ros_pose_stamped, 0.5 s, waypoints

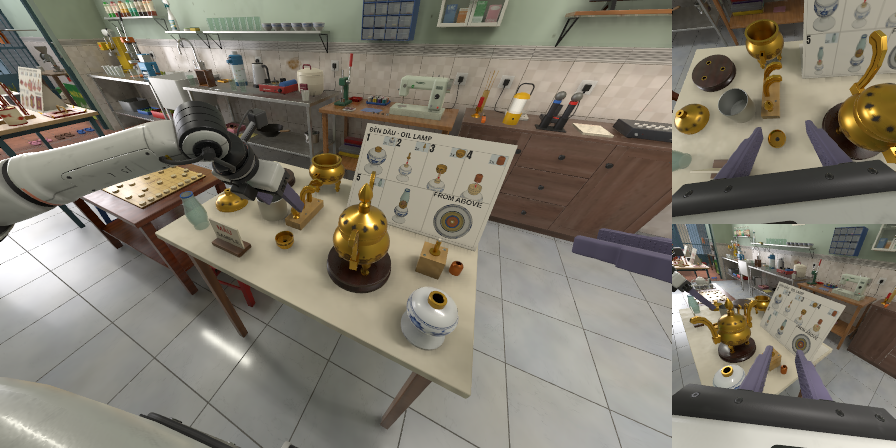R 466 -251 272, 72 56 -41, 59 -80 -4, 42. L 543 287 173, 57 -3 -82, -6 -100 0, 78. Base. Camera 151 26 490, 72 23 -65, 30 -95 0
right_pose: {position: {x: 0.4660, y: -0.2507, z: 0.2720}, orientation: {x: -0.802, y: -0.252, z: -0.508, w: 0.187}}
right_gripper: {position: 0.0421}
left_pose: {position: {x: 0.5426, y: 0.2870, z: 0.1728}, orientation: {x: 0.954, y: -0.027, z: 0.298, w: 0.010}}
left_gripper: {position: 0.0783}
base: {forward: 0.0000, left: 0.0000, turn_left: 0.000}

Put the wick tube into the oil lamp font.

right_pose: {position: {x: 0.5376, y: -0.1903, z: 0.2160}, orientation: {x: -0.882, y: -0.216, z: -0.400, w: 0.128}}
left_pose: {position: {x: 0.5379, y: 0.3165, z: 0.0937}, orientation: {x: 0.954, y: -0.012, z: 0.299, w: 0.004}}
